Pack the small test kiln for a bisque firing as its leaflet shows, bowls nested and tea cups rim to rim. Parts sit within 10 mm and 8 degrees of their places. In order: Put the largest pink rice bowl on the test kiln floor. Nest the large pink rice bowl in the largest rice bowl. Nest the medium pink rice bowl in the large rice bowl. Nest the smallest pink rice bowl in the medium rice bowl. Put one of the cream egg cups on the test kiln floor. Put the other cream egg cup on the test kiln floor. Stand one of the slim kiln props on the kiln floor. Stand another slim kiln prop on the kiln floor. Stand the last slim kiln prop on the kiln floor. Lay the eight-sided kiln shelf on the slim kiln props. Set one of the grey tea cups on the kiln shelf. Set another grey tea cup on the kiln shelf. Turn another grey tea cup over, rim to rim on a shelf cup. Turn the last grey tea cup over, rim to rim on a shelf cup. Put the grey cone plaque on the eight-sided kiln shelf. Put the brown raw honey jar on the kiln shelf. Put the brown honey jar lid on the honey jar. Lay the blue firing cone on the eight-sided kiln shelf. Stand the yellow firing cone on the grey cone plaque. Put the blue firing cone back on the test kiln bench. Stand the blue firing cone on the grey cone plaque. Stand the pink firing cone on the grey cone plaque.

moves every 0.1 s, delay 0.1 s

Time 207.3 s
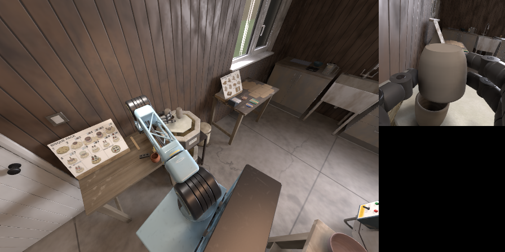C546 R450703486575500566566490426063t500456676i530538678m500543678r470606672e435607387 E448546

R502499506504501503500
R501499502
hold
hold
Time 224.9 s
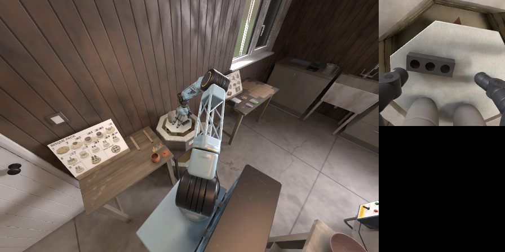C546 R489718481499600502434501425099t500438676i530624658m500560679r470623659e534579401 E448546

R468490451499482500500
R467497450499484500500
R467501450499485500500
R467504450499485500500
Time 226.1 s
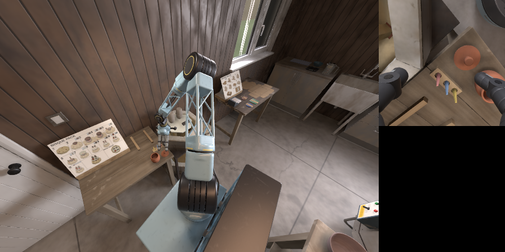C546 R450721421499600501492501400099t500438676i530624658m500560679r470623659e513558392 E448546

R468511451499487499500
R468511452499487500500
R472509456499488500500
R479507466500490500500e475502497
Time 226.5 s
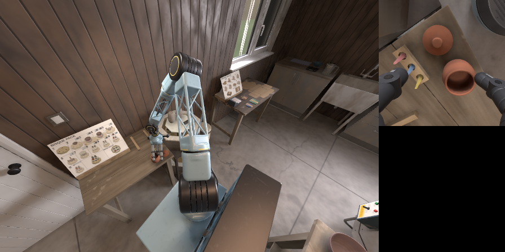C546 R437726401500600500511500401099t500438676i530624658m500560678r470623659e498557391 E448546

R486505478500494500500e484503499
R493503490e493502500
R498500497
hold
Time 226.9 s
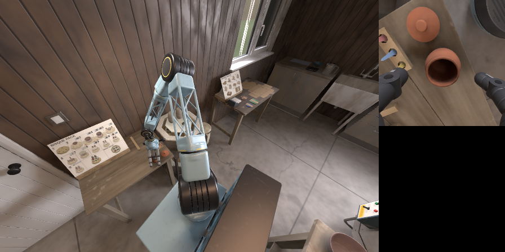C546 R432727394500600500518500402099t500438676i530624658m500560678r470623659e489557390 E448546

hold
R496509499t500503500m500498500
R491518498t500505500m500496500
R489526497
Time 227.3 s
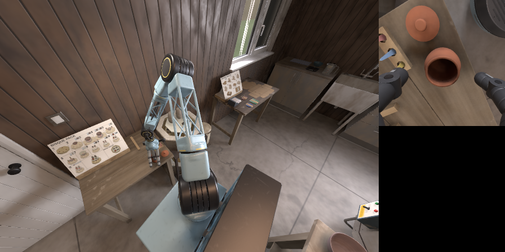C546 R431729393500600500518500402098t500439676i530624658m500559678r470623659e488558390 E448546

R490527498m500496500
R495523498t500502500m500496500
R498517499
R500509500500499500500t500502500
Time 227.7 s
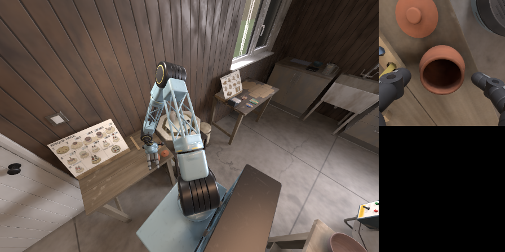C546 R428739392500600500518500402089t500442676i530624658m500554678r470623659e480566393 E448546

Rt500503500i500500499m500493499r500501499
Rt500499500i500501499m500500499r500502498
Rt500501500m500499500
Rt500501500m500499500
Rt500505500m500494500
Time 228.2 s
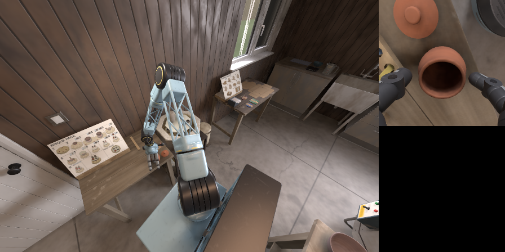C546 R428741392500600500519500402085t500443676i530622660m500552678r470622659e479568394 E448546

Rt500508500m500490500
Rt500511500m500489500
Rt500512500m500489500
Rt500512500m500501500
